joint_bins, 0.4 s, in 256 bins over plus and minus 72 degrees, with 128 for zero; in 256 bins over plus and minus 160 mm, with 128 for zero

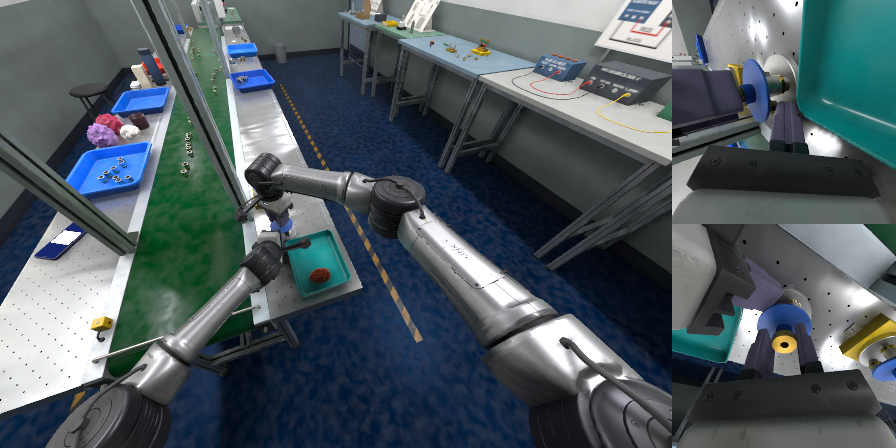R joints 83 21 -85 54 -97 88 -77, 690 -190 74, 0 -1 -100, 94 34 0, 29. L joints 68 1 -87 67 -154 40 -36, 662 -158 24, 68 -48 -55, -45 31 -83, 0. Torso joints 205. Base. Head -38 50. Camera 222 -47 591, 51 -40 -77, -62 -79 0

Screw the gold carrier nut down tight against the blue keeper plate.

127 128 130 128 126 129 216 0 128 128 128 128 128 128 128 0 128 128 128 128 128 128
